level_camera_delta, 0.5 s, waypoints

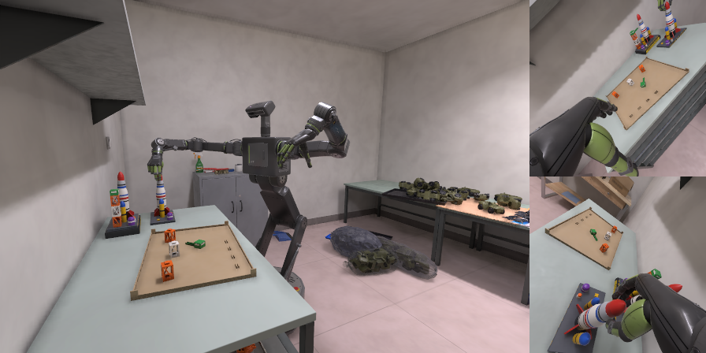R -624 219 1408, 1 100 1, 19 1 -98, 36, tips 15 21 124, 24 72 125, 6 73 125, -10 40 66, -21 39 59. L 115 95 913, -1 100 0, 99 1 16, 96, tips 15 12 123, 21 -106 124, 4 -106 125, -13 -107 122, -28 -104 102. Base. Camera 459, 0 15 99, 100 0 0

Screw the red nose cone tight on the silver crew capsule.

R501500498499439500499t500500500i500501500m500501500r500500499l500500500 L500501499500500500500 B500500500
